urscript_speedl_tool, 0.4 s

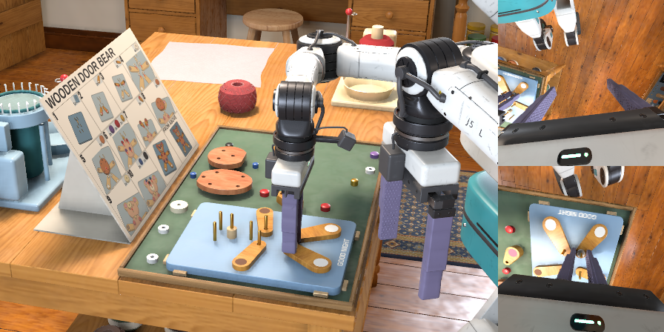R 79 754 1203, 1 100 0, -25 0 -97, 25. L 208 581 887, 0 100 0, 21 0 -98, 128. Camera 1601, 0 45 89, 100 -1 0

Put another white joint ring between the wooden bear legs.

speedl(in_tool([-0.011, -0.001, -0.088, 0.00, 0.00, 0.00]), a=5) # right
rq_move(204) # right
speedl(in_tool([0.000, 0.000, 0.000, 0.00, 0.00, 0.00]), a=5) # left
rq_move(0) # left
